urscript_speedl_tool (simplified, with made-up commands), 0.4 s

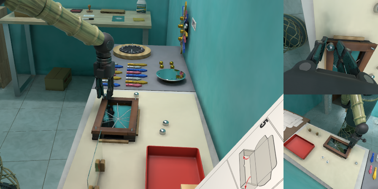R -142 613 1215, 1 100 0, 96 -1 -26, 31. Base. Camera 694, 2 45 89, 100 -3 0

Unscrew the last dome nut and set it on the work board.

speedl(in_tool([-0.001, -0.001, 0.000, 0.00, 0.01, -1.64]), a=5)
rq_move(220)
set_base([0.000, 0.000, 0.000])
